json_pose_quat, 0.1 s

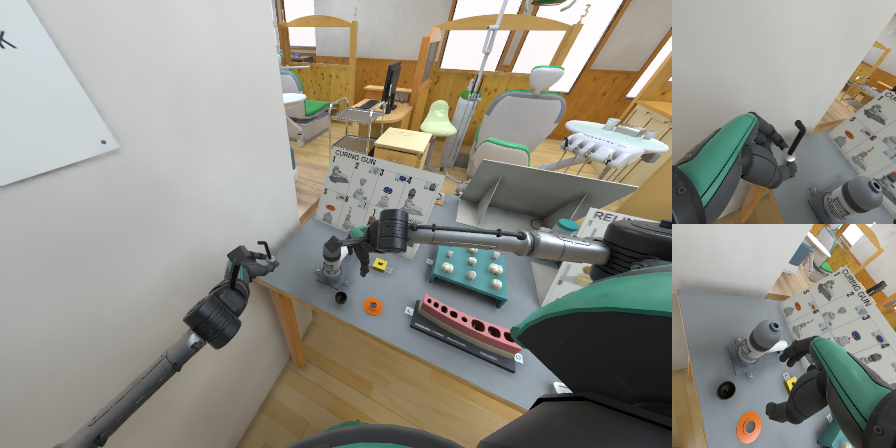R 425 -217 155, 0 -1 -100, 99 -11 0, 64, tips 14 8 124, 24 87 126, 7 87 126, -10 40 66, -22 39 60. L 479 1 179, 44 -70 -57, -85 -53 -1, 9, tips 16 -30 125, 15 -65 125, 7 -45 65, -10 -42 58, -22 -41 53. Base. Head -20 40. Camera 86 -29 610, 71 -26 -65, -34 -94 0
{"right": {"position": [0.425, -0.217, 0.155], "rotation": [0.004, 0.744, 0.669, -0.001], "gripper": 0.064, "thumb": [0.014, 0.008, 0.124], "index": [0.024, 0.087, 0.126], "middle": [0.007, 0.087, 0.126], "ring": [-0.010, 0.040, 0.066], "little": [-0.022, 0.039, 0.060]}, "left": {"position": [0.479, 0.001, 0.179], "rotation": [0.222, 0.773, -0.431, 0.409], "gripper": 0.009, "thumb": [0.016, -0.030, 0.125], "index": [0.015, -0.065, 0.125], "middle": [0.007, -0.045, 0.065], "ring": [-0.010, -0.042, 0.058], "little": [-0.022, -0.041, 0.053]}, "base": [0.000, 0.000, 0.000], "head": [-0.349, 0.699]}

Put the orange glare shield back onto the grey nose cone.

{"right": {"position": [0.399, -0.232, 0.112], "rotation": [0.000, 0.700, 0.714, -0.003], "thumb": [0.014, 0.007, 0.124], "little": [-0.021, 0.040, 0.059]}, "left": {"gripper": 0.000, "thumb": [0.016, -0.036, 0.123], "index": [0.016, -0.059, 0.124], "middle": [0.007, -0.045, 0.064], "little": [-0.021, -0.041, 0.053]}}
